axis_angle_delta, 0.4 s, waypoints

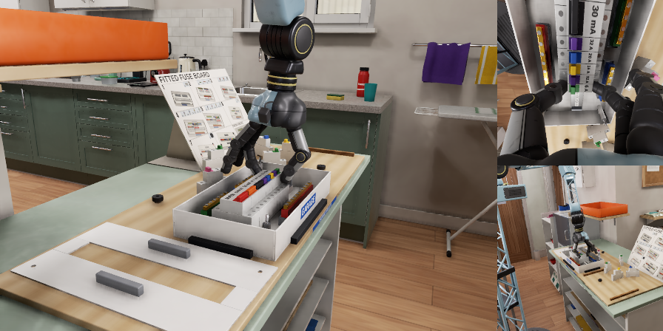R 475 -265 91, 7 -4 -100, 88 -47 8, 40, tips 0 -33 175, 30 94 176, 0 30 178, -30 95 176. Camera 584 564 352, -7 -96 -29, -100 7 2

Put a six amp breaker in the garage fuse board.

position: -0.1 -2.0 2.7; rotation: -0.49 -0.62 0.61 0.4; gripper: 4.3; thumb: 0.0 -0.2 -0.1; index: 0.0 0.0 0.0; middle: 0.0 0.1 -0.1; ring: 0.0 0.0 0.0
